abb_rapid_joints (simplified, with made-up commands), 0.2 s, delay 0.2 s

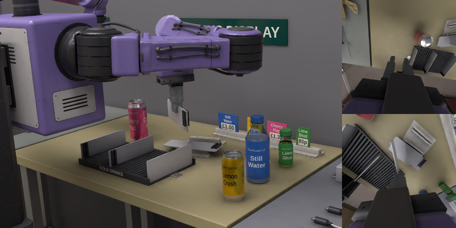R joints 86 43 94 119 -55 -113 50, 416 -108 146, 1 0 -100, 89 -46 1, 2. L joints 148 52 47 127 -32 -93 90, 384 191 243, 0 0 -100, 5 -100 0, 24. Torso joints 786. Base. Camera -572 -1102 494, 67 70 -25, 71 -71 -6
T_ROB_R: MoveAbsJ [86.4,43.5,94.2,119.1,-55.0,-113.3,49.7], v10, fine, tool0;
T_ROB_R: g_MoveTo 2.0;
T_ROB_L: MoveAbsJ [148.4,51.6,47.0,127.1,-31.6,-92.8,89.6], v10, fine, tool0;
T_ROB_L: g_MoveTo 24.0;
Set_torso [786.0];
Set_base [0.0,0.0,0.0];

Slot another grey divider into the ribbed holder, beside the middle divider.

T_ROB_R: MoveAbsJ [95.0,49.8,87.0,133.8,-52.8,-107.4,93.5], v300, fine, tool0;
T_ROB_R: g_MoveTo 0.1;
T_ROB_L: MoveAbsJ [148.5,51.6,47.0,127.1,-31.5,-92.8,89.6], v10, fine, tool0;
